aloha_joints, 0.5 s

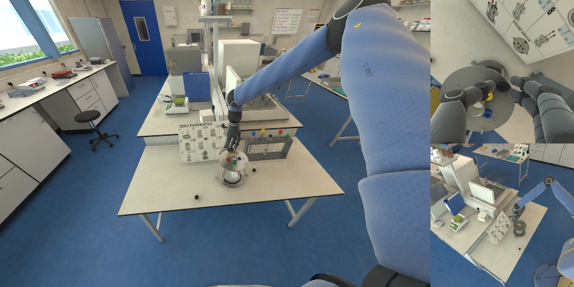R joints 117 21 -146 95 -43 21 -154, 833 -203 1005, 0 1 -100, 70 -71 0, 27, tips 0 -26 176, 15 24 178, -15 24 178. Torso joints 816. Base. Camera 143 -15 1641, 76 -9 -65, -12 -99 0
[2.044, 0.367, -2.542, 1.664, -0.747, 0.364, -2.682, 0.18, 0.000, -0.026, 0.176, 0.015, 0.024, 0.178, -0.015, 0.024, 0.178, 0.816, 0.000, 0.000, 0.000]

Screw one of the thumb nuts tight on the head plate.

[1.980, 0.429, -2.413, 1.648, -0.879, 0.313, -2.129, 0.09, 0.000, -0.018, 0.175, 0.015, 0.016, 0.177, -0.015, 0.016, 0.177, 0.817, 0.000, 0.000, 0.000]
